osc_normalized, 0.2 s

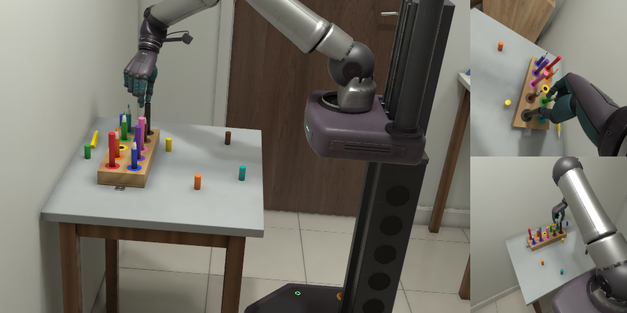R 591 -123 148, 0 1 -100, 26 97 1, 11, tips 16 29 124, 15 67 126, 7 43 74, -10 40 66, -22 39 59. Base. Camera 344 1515 790, -1 -90 -44, -100 -3 8

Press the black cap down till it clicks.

[0.003, -0.009, 0.052, -0.032, 0.004, -0.001, 0.70, -0.008, -0.009, 0.002, 0.000, 0.000, 0.000, 0.000, 0.000, 0.000, 0.000, 0.000, 0.000, 0.000, 0.000, 0.000, 0.000, 0.000, 0.000]
